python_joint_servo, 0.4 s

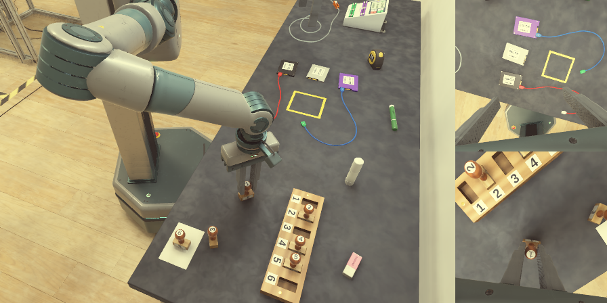R joints 29 114 -52 122 -82 61 -95, 315 -601 47, 0 0 -100, -95 -32 0, 23. L joints 104 3 -74 84 -78 107 -95, 550 -89 276, 0 0 -100, 0 -100 0, 128. Torso joints 606. Base. Camera 228 -1111 755, 5 67 -74, 100 -6 1
right.servo_j([0.502, 1.995, -0.910, 2.136, -1.428, 1.068, -1.654])
right.gripper.move(0.023)
left.servo_j([1.808, 0.048, -1.300, 1.461, -1.356, 1.870, -1.664])
left.gripper.move(0.128)
torso.move(0.606)
base.move(0.000, 0.000, 0.000)

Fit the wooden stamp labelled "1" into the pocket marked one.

right.servo_j([0.488, 1.991, -0.786, 2.082, -1.355, 1.171, -1.527])
right.gripper.move(0.018)
left.servo_j([1.808, 0.048, -1.300, 1.460, -1.357, 1.870, -1.664])
